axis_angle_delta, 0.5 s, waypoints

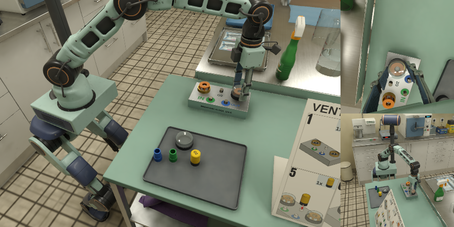R 615 237 931, 0 -1 -100, 56 -83 1, 56. Base. Camera 691 -461 1452, -34 64 -69, 90 44 -3

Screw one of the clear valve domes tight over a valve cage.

position: 0.0 0.2 0.2; rotation: 0.01 0.00 -1.00 56.1; gripper: 5.4
base: 0.0 0.0 0.0
